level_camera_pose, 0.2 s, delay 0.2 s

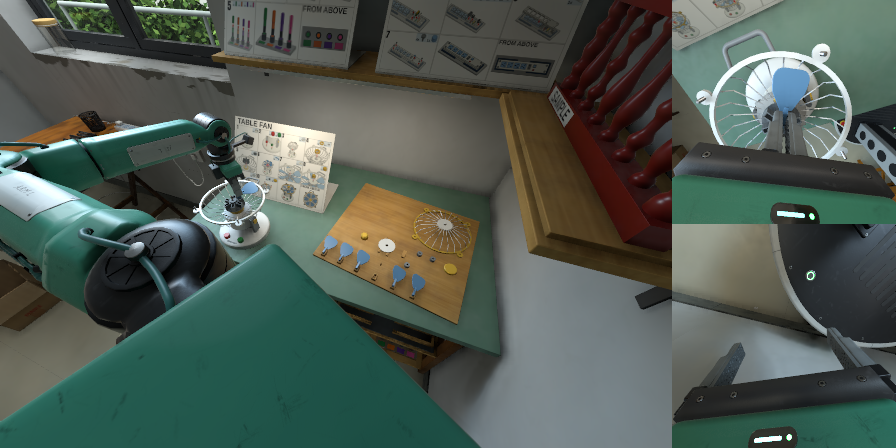R 120 1036 -390, -1 100 1, -8 -1 100, 110. L -318 511 590, 0 100 0, 64 0 -77, 5. Base. Head 46 49. Camera 1472, 0 75 66, 100 0 0
R530759153499600501492499600110 L421628398500600500564500423005 B500500500 E500500

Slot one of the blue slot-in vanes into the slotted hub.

L421630398500600500564500423000 E499500
